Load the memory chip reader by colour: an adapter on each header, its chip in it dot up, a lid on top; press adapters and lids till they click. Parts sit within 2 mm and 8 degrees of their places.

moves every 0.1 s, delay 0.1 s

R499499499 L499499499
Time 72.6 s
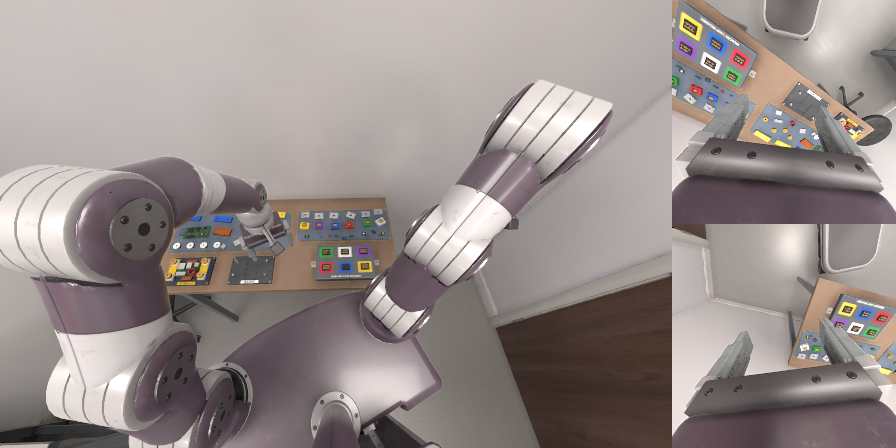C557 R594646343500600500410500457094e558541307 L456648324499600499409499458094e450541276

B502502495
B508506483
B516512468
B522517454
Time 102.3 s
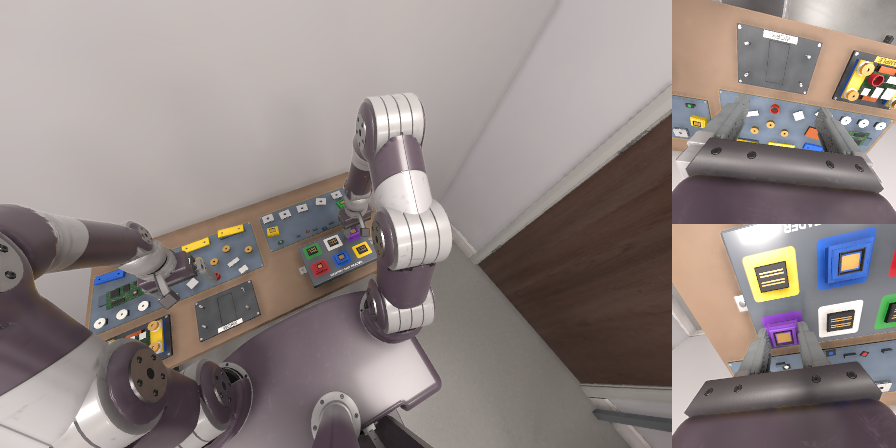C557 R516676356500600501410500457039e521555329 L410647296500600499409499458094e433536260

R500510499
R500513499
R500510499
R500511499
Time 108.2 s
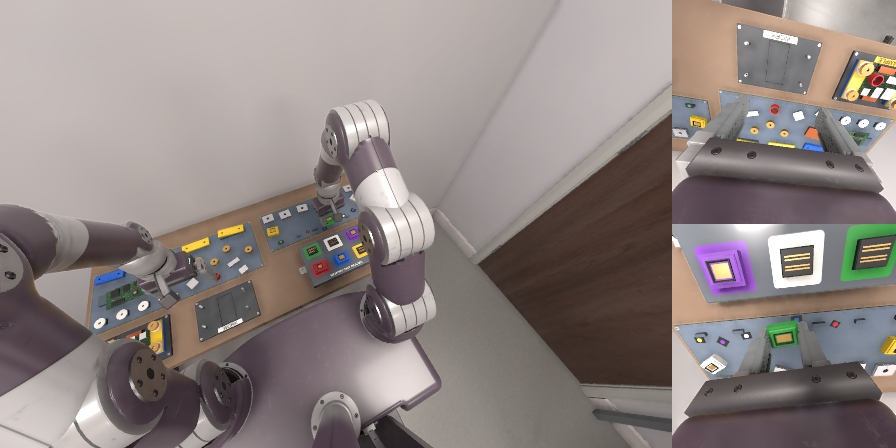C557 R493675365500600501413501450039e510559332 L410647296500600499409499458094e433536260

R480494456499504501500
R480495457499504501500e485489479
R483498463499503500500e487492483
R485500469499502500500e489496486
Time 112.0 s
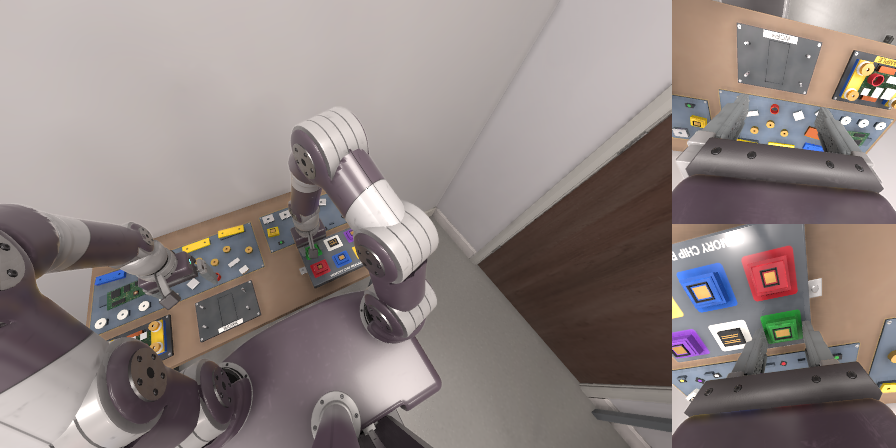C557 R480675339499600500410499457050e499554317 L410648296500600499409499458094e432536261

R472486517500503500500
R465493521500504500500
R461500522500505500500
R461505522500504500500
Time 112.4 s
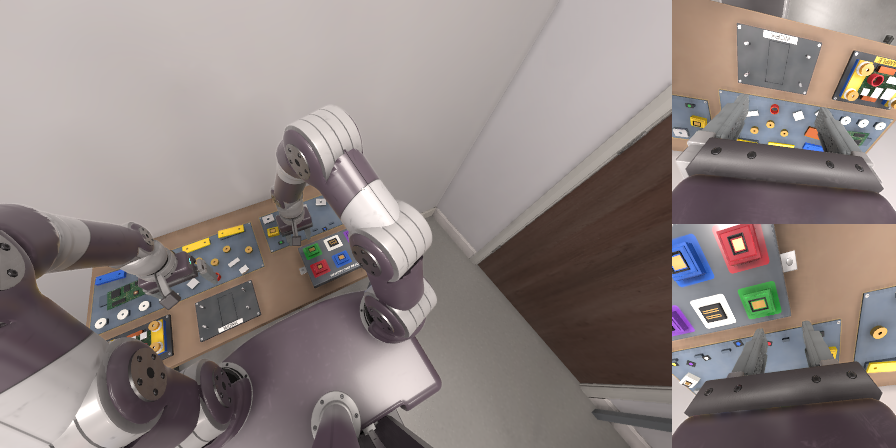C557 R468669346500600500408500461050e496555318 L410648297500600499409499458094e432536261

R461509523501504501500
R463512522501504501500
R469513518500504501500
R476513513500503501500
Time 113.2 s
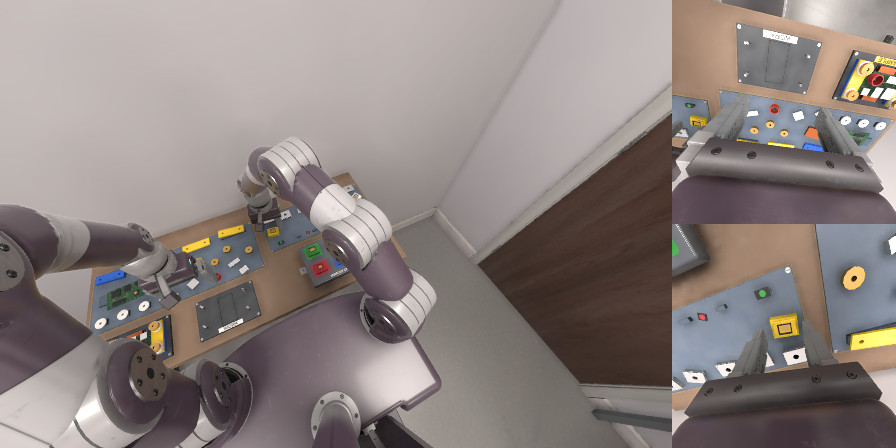C557 R443678361500600500405500470050e481573326 L410648296500600499409499458094e433536260

hold
hold
R501504500
R501509500501501500500
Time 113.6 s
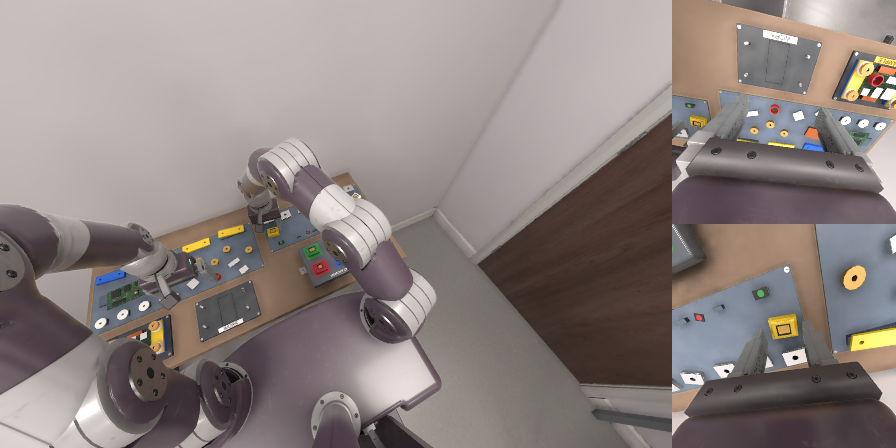C557 R443678361500600500405500470050e481574326 L410648296500600499409499458094e433536261

R500510500
R500509500
R501507499
R501504499
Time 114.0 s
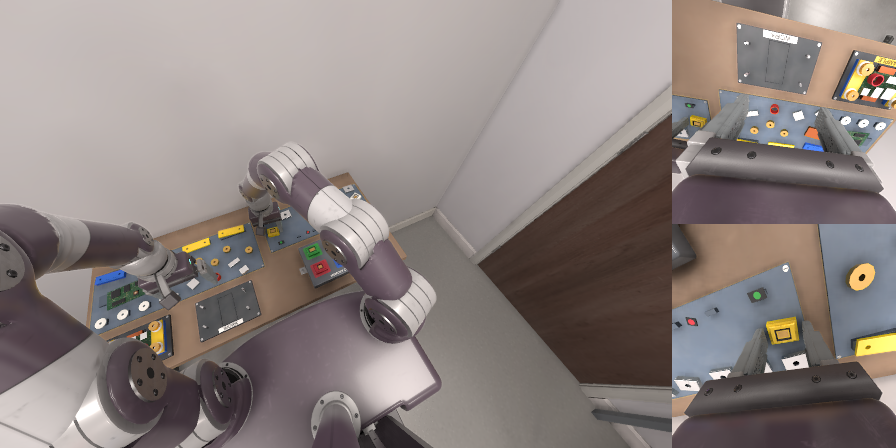C557 R442683361500600501404500471050e480577327 L410648296500600499409499458094e433536260

hold
R501500500
R501499500500500500478
hold
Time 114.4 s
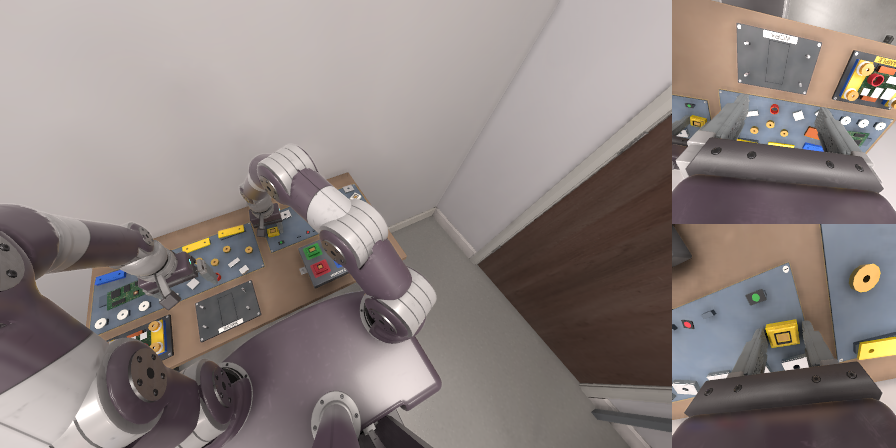C557 R442684361500600501404500471050e479578327 L410648296500600499409499458094e433536261

hold
hold
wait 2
R503493499
R507487498
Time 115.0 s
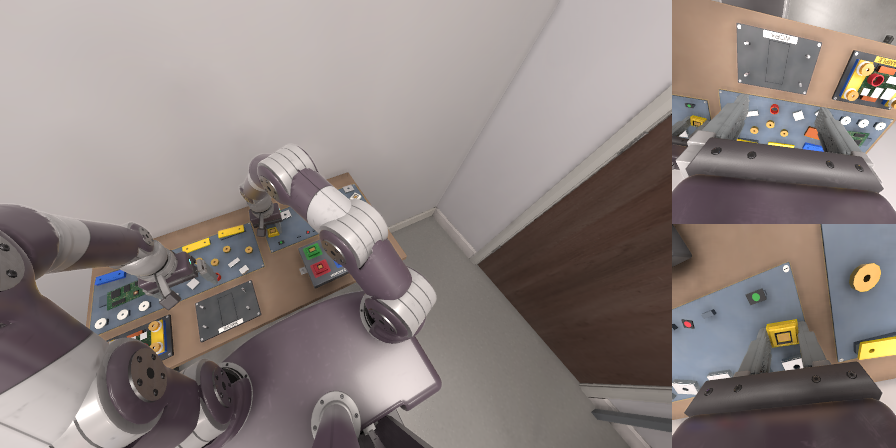C557 R442684361500600501404500471039e479578327 L410648296500600499409499458094e433536261

R517485495500499500500
R528484493
R538485490500498500500
R545487488499497500500
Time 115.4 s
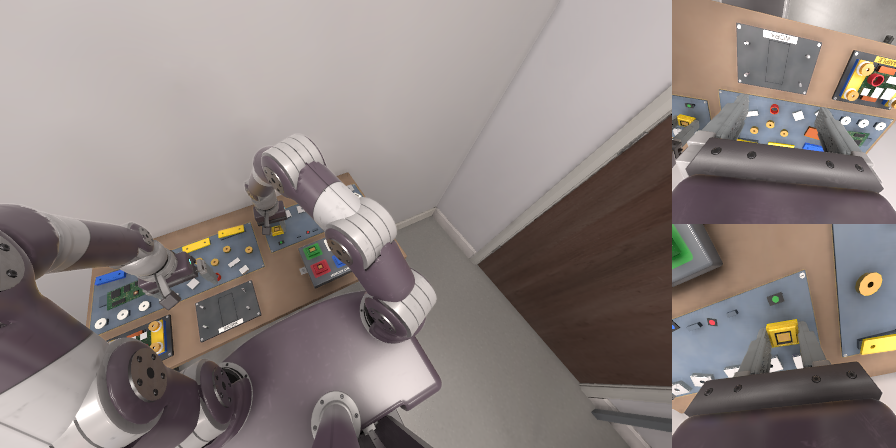C557 R449678359499600501405500470039e484570326 L410648296500600499409499458094e433536260

R548490487499498499500
R549492487500498499500
R549494487500497499500
R549495487499497499500
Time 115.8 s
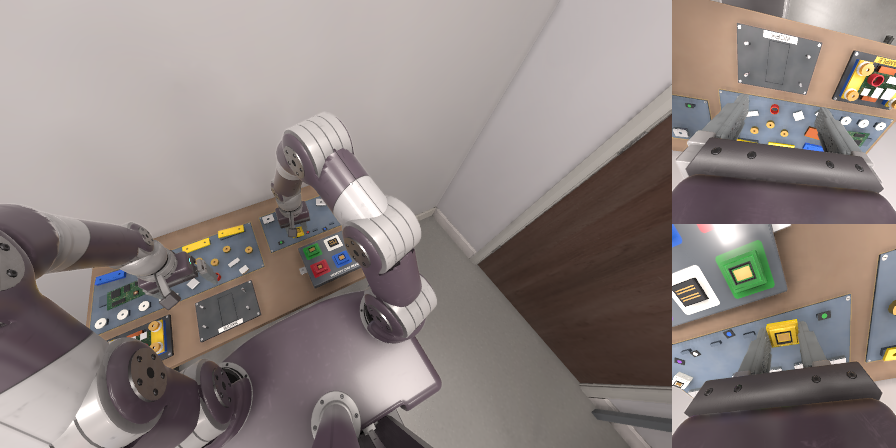C557 R469674354499600501406499466039e496559323 L410648296500600499409499458094e432536261

R549496487499498499500
R549497487500498499500
R549498486500497499500
R549499486500497499500
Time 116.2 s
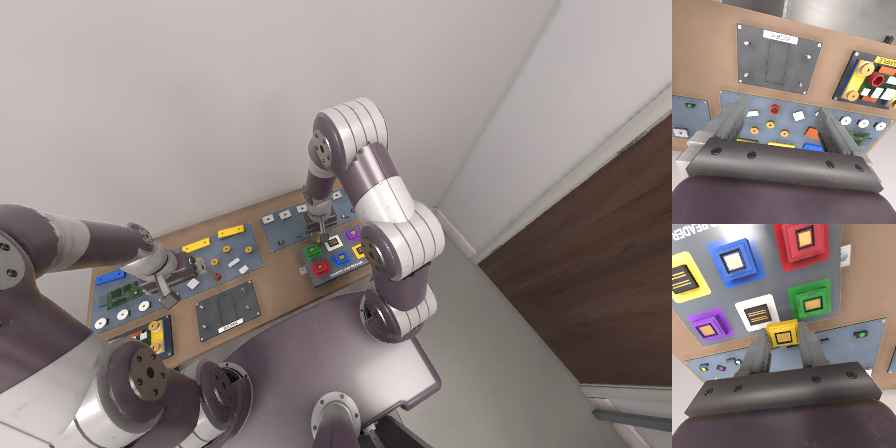C557 R491672349499600501407499462039e508553321 L410648296500600499409499458094e432536261

R549500487500498499500
R548501487500498499500
R541502489500498499500e522496503
R533503491 Le501501499
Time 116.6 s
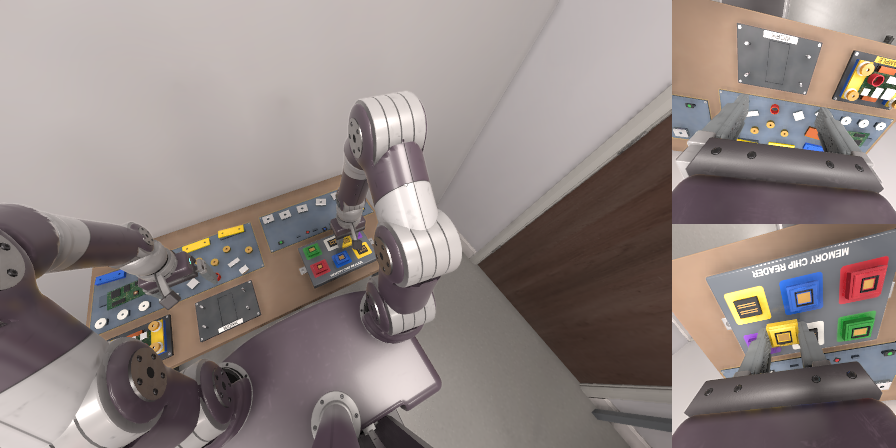C557 R512672344498600501409499459039e520549320 L410648296500600499409499458094e432536261

R523504494500499499500e512503504
R514505495e507503506
R507503497
R502501499500500499500
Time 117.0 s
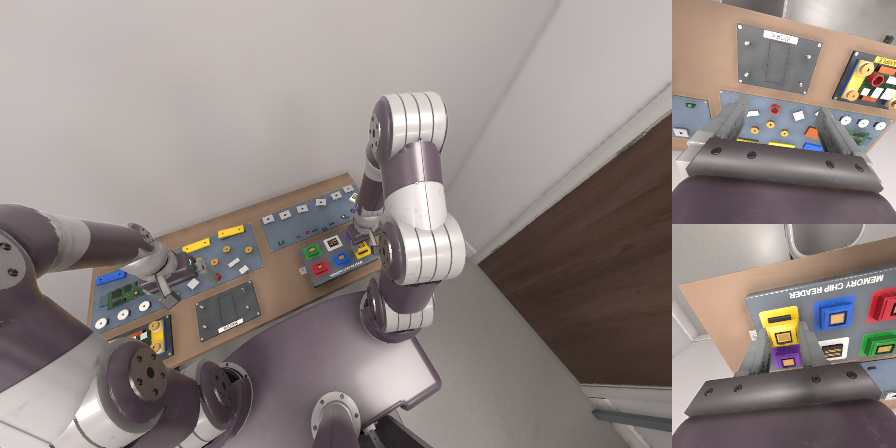C557 R522675341499600501410500457039e525550322 L410649297500600499409499458094e432536261

hold
hold
R501502499
R501506499
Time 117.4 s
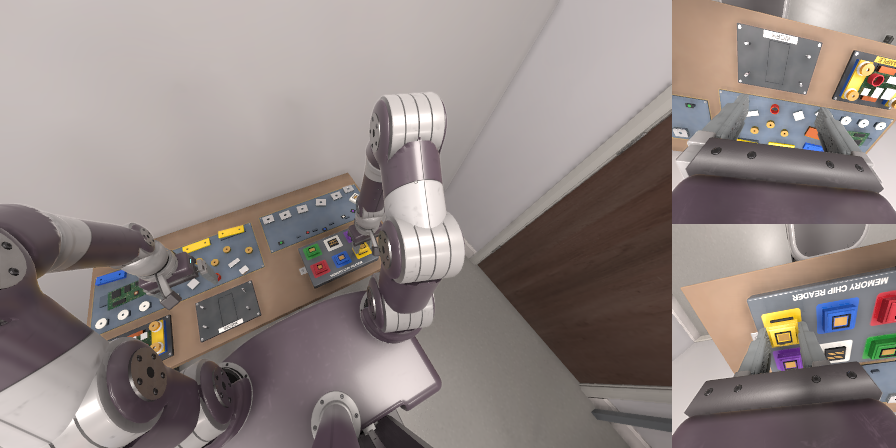C557 R523675341500600501410500457039e525550322 L410649296500600499409499458094e432536261

R500508499
R500507500
R500507500
R500510499
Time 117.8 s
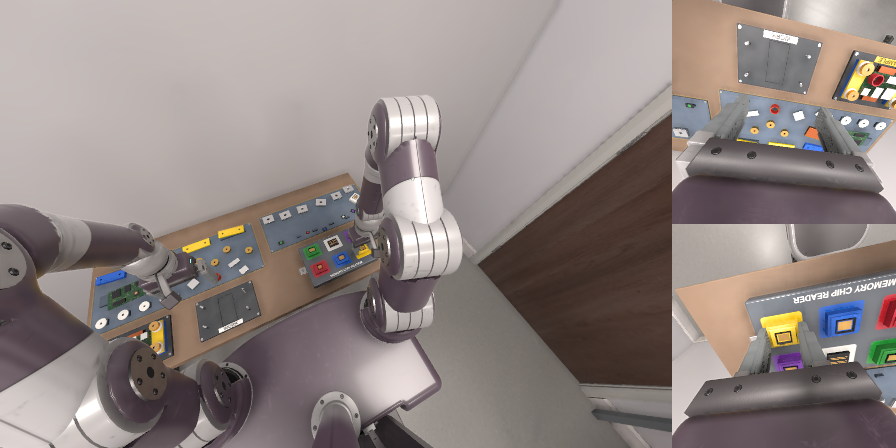C557 R523678341500600501410500457039e525553324 L410649296500600499409499458094e432536261

R500509499
R500510499
R500511499
hold
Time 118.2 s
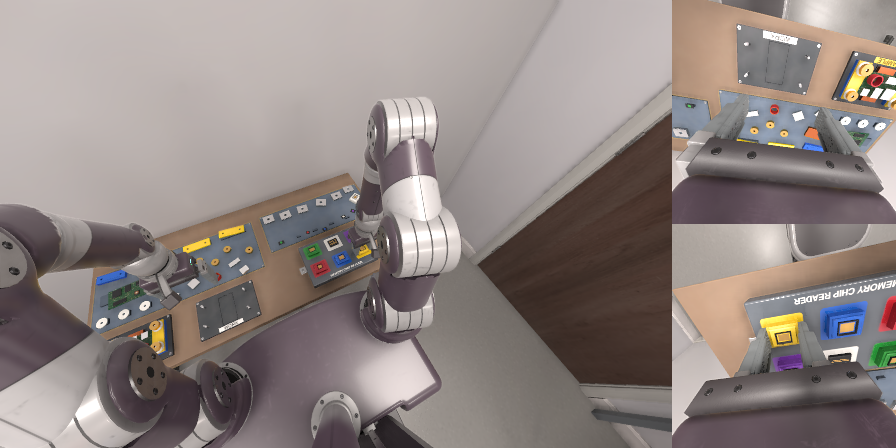C557 R523679342500600501410501457039e525554327 L410649297500600500409499458094e432536262

hold
R500504499
R500498499
R500497499
hold
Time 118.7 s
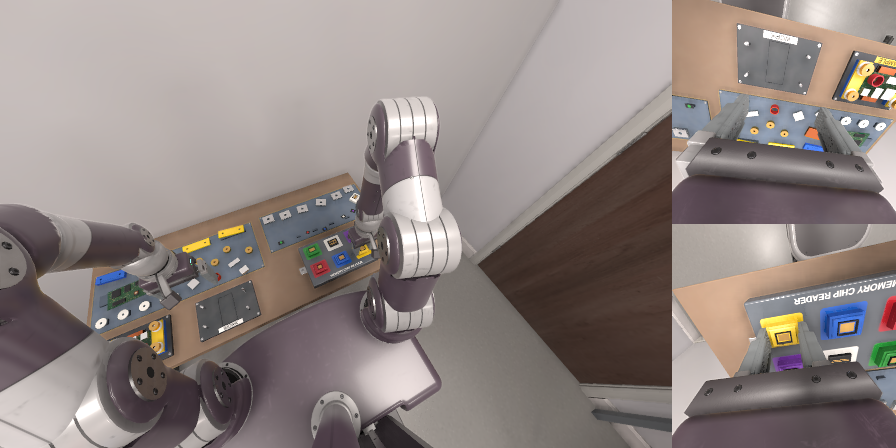C557 R523679341500600501410500457039e525553325 L410649296500600499409499458094e432536261

R500497499500500500500
hold
R500497499500500500511
hold
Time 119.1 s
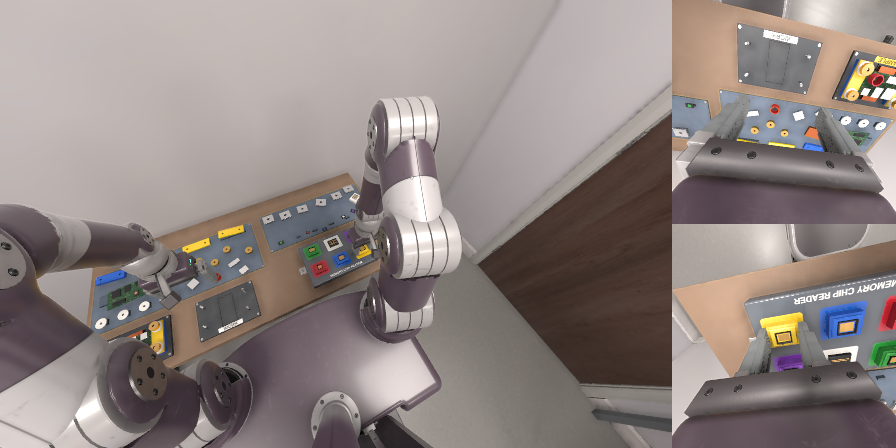C557 R523679341500600500410500457039e525553325 L410648296500600499409499458094e432536261

hold
hold
hold
hold
R500492501
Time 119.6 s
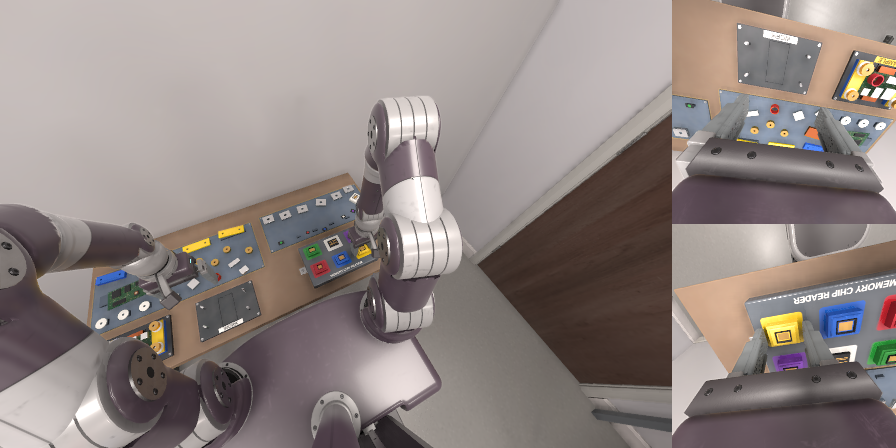C557 R523678341500600501410500457050e525553325 L410649296500600499409499458094e432536261

R500485504
R500482513500497500500
R499482525500494500500
R498487537500491500500
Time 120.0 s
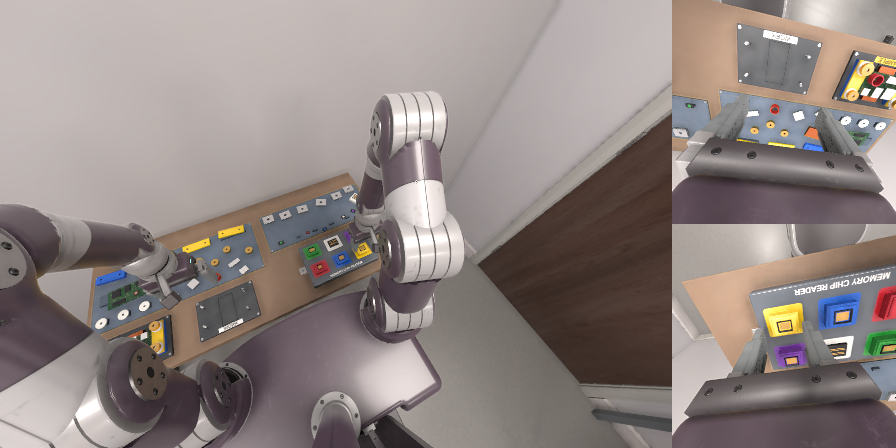C557 R523673344500600501411500455050e526550322 L410649297500600499409499458094e432536261

R498492546500488500500
R498498550500487500500
R498502551500487500500
R499505551501487500500
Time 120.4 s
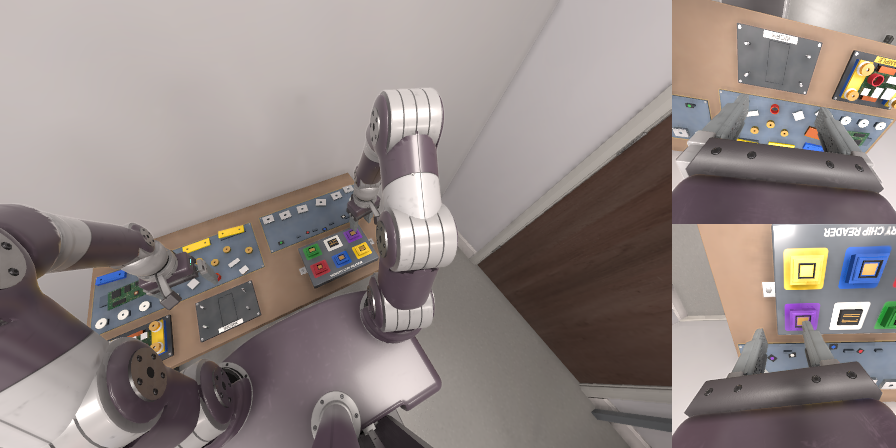C557 R522669363500600500419500441050e526552328 L410649296500600499409499458094e432536261

R499507550501487500500
R498509549501487500500
R498511548501487500500
R498512541502489500500
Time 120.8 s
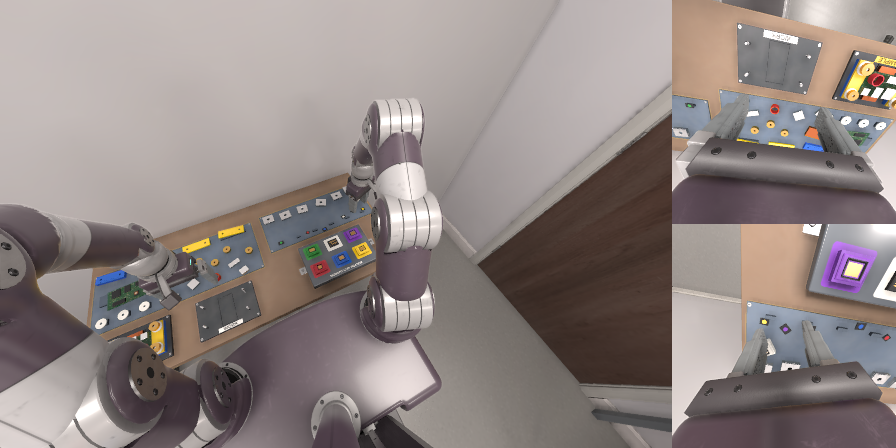C557 R521673386500600499433499426050e526563340 L410649296500600499409499458094e432536261

R498512532502492500500
R499510521501496500500
R500507511501498500500
R500504504
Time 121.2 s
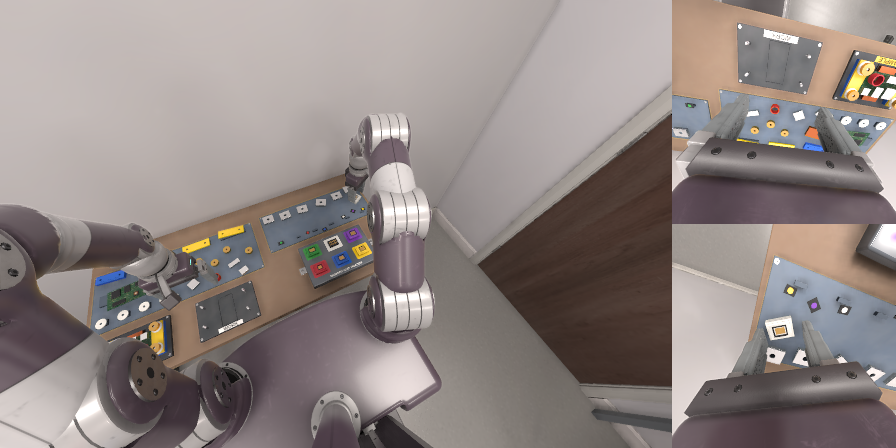C557 R520678400500600499443499418050e525574348 L410649296500600499409499458094e432536260

hold
hold
hold
hold
R500504499
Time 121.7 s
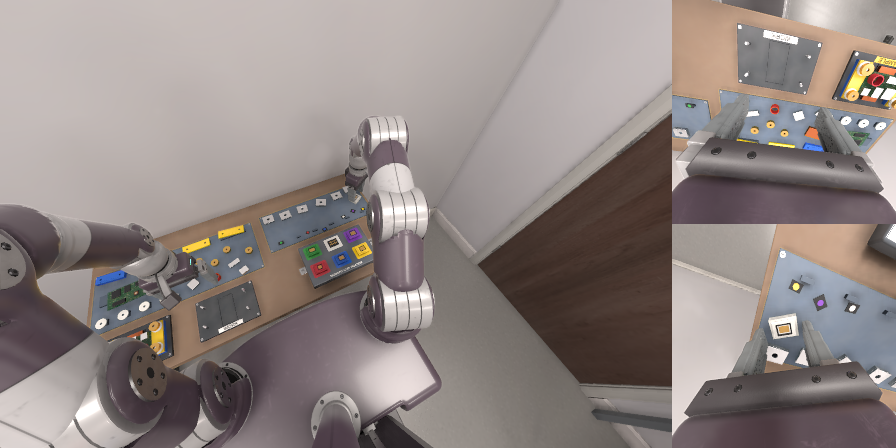C557 R520679402500600500444500417050e525576349 L410649296500600499409499458094e432536261

R500509499
R500510500
R500508499
R500506498
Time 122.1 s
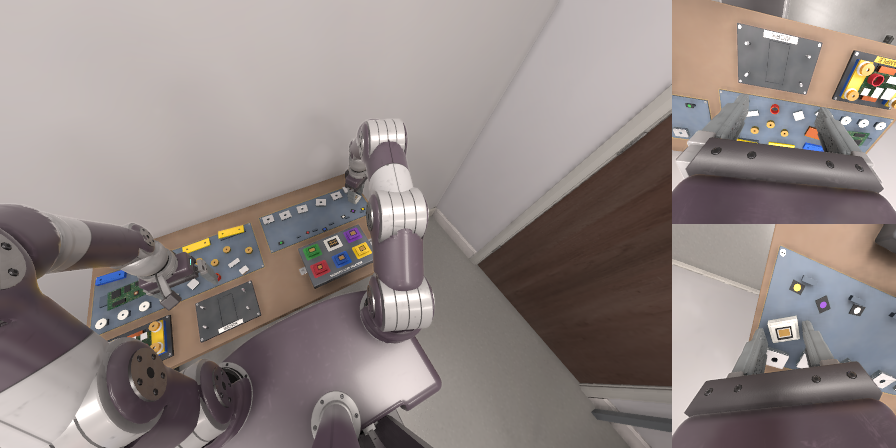C557 R520682402500600500444500417050e525578350 L410649296500600499409499458094e432536261

R500504499
hold
R500500499
R500499499500500500478
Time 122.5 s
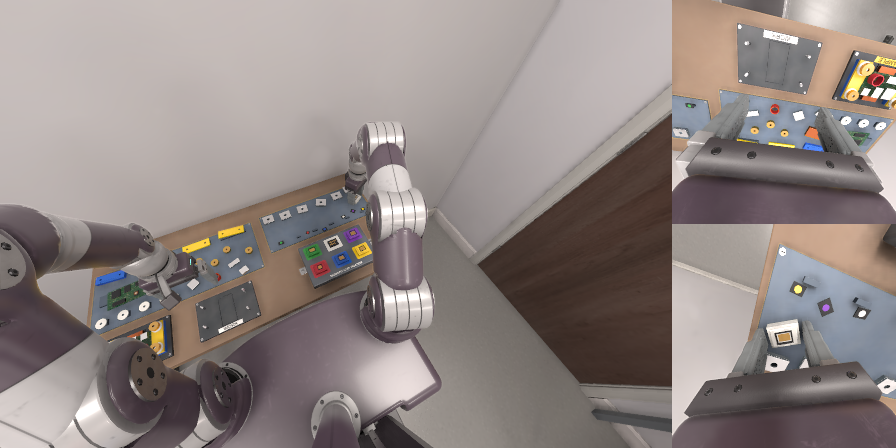C557 R520685402500600500444500417050e525580351 L410649296500600499409499458094e432536261

hold
hold
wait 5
R499499499
hold
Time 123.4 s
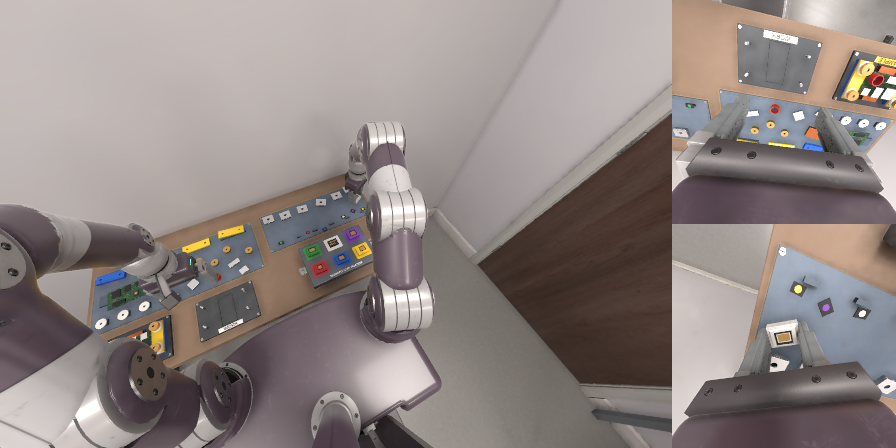C557 R520685402500600500444500417039e525580351 L410649296500600499409499458094e432536261

hold
hold
R498494495
R496489490
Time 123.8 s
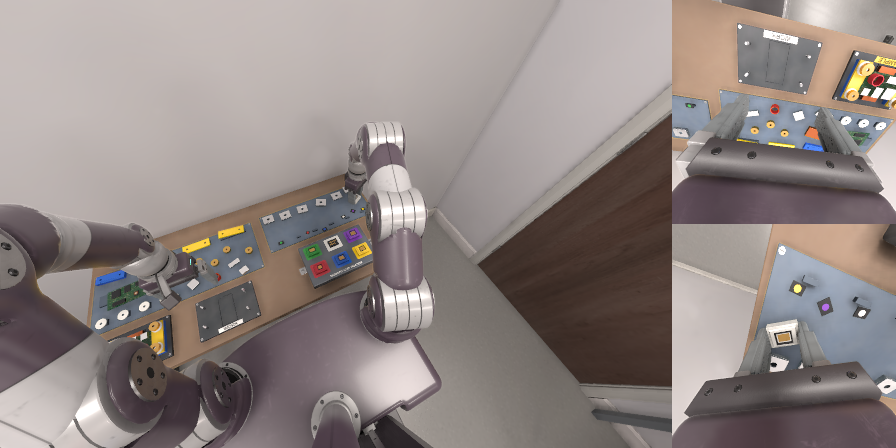C557 R520684401500600500444500417039e525580351 L410649296500600499409499458094e432536261

R493488482500503500500
R489488473500506500500
R486488465500509500500
R484489460499512500500
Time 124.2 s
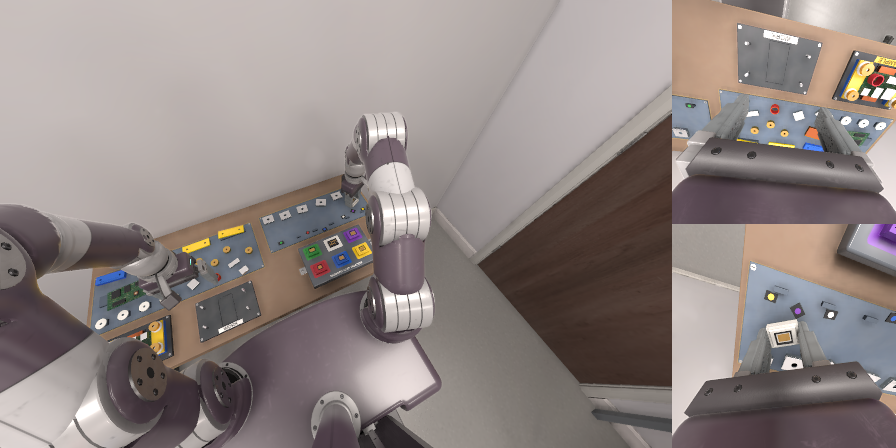C557 R516680393500600501438501421039e523572346 L410649296500600499409499458094e432536261

R483490457499513500500
R483490456499513501500
R482491456499513501500
R482493456499513500500
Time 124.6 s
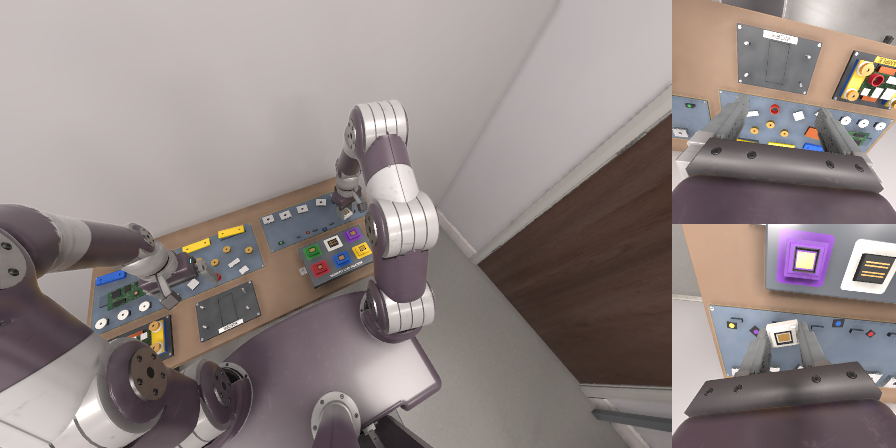C557 R509675374500600501424501435039e519561336 L410649296500600499409499458094e432536261

R483495456499514500500
R484496458499513501500
R485497463499510501500
R488499470499508500500
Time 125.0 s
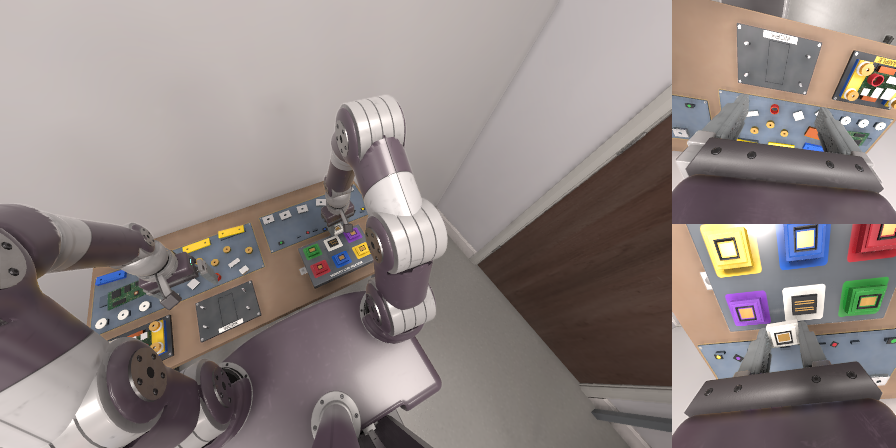C557 R501674356500600501413500451039e514555327 L410649296500600499409499458094e432536261

R492502479499505500500
R495504488
R498503494
hold
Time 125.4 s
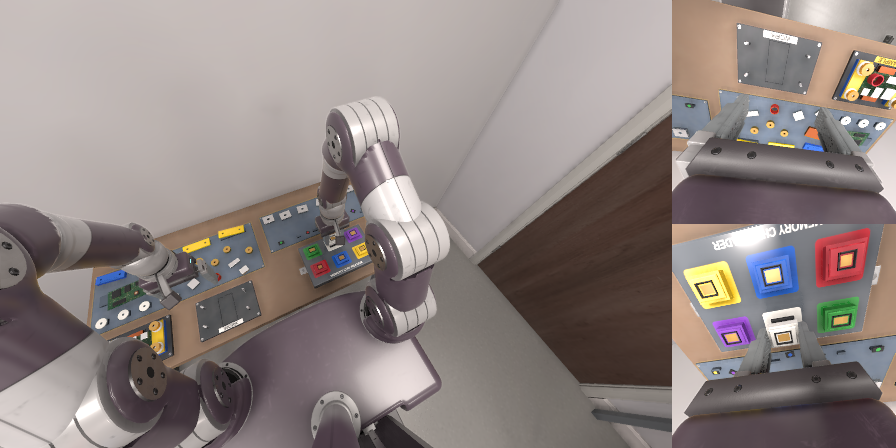C557 R498675348500600500410500456039e510553323 L410649296500600499409499458094e432536261

R501499499
hold
hold
hold
R500503499501501500500
